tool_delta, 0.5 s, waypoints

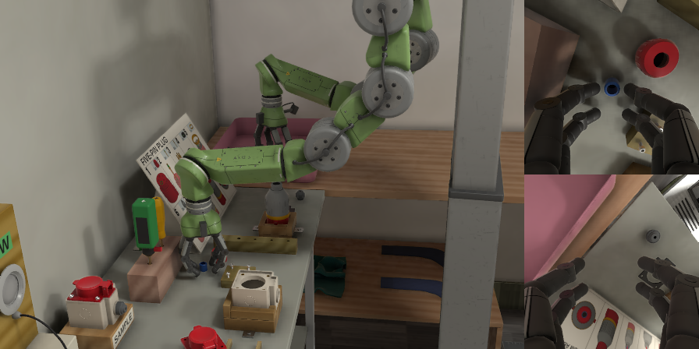R 7 672 1843, 0 100 0, 56 0 -83, 63, tips 19 -39 147, 18 40 146, -18 39 147, -18 -40 147. L -170 780 1371, 0 100 0, 97 0 25, 28, tips 18 22 147, 18 -22 147, -18 -22 147, -18 22 146. Base. Camera 1582, -1 37 93, 100 4 0

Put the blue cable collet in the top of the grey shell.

R500500500500500500499t500500500i500500500m500500500r500500500 L501501500500500500486t500492500i500508500m500508500r500492500 B500500500
